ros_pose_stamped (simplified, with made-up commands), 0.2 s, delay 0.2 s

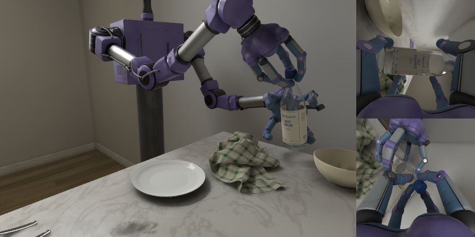R 809 33 1175, 34 59 -73, 87 10 48, 22, tips 0 -22 177, 22 -2 177, -4 20 177, -19 3 175. L 807 58 1045, 57 -81 -9, 59 33 74, 141, tips 0 82 179, 85 0 178, 0 -78 179, -80 -1 179. Camera 1179 -618 1247, -79 55 -26, 57 82 -2
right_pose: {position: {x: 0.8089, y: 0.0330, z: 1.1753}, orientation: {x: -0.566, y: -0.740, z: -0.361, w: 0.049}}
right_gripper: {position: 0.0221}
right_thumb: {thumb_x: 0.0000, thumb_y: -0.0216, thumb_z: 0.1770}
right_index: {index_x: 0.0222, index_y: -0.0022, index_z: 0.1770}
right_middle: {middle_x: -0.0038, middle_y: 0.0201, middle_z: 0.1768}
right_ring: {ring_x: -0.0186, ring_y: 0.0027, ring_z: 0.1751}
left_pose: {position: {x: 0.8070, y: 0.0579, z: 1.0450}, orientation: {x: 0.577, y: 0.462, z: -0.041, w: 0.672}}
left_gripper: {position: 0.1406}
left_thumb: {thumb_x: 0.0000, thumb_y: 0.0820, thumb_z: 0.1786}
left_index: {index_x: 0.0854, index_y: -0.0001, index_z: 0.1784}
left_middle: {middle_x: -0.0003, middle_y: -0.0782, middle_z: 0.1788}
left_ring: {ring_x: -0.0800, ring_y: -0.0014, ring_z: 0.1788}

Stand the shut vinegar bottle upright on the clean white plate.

right_pose: {position: {x: 0.8064, y: 0.0128, z: 1.1955}, orientation: {x: -0.581, y: -0.726, z: -0.367, w: 0.040}}
right_gripper: {position: 0.0073}
right_thumb: {thumb_x: 0.0000, thumb_y: -0.0106, thumb_z: 0.1710}
right_index: {index_x: 0.0062, index_y: 0.0008, index_z: 0.1690}
right_middle: {middle_x: 0.0032, middle_y: 0.0051, middle_z: 0.1678}
right_ring: {ring_x: -0.0076, ring_y: -0.0013, ring_z: 0.1701}
left_pose: {position: {x: 0.7791, y: 0.0961, z: 1.0611}, orientation: {x: 0.602, y: 0.429, z: -0.006, w: 0.673}}
left_gripper: {position: 0.1399}
left_thumb: {thumb_x: 0.0000, thumb_y: 0.0802, thumb_z: 0.1790}
left_index: {index_x: 0.0816, index_y: -0.0007, index_z: 0.1783}
left_middle: {middle_x: 0.0001, middle_y: -0.0798, middle_z: 0.1787}
left_ring: {ring_x: -0.0793, ring_y: 0.0000, ring_z: 0.1785}
